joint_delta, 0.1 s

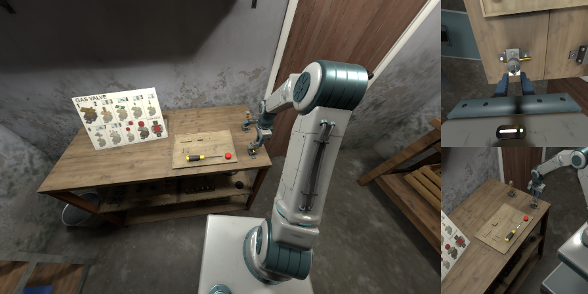R joints 10 31 10 106 -8 43 -97, 555 -19 88, 0 -1 -100, 98 19 0, 26. Torso joints 524. Camera 1 155 691, 64 4 -77, 7 -100 0

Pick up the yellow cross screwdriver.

R478463498491491547525520
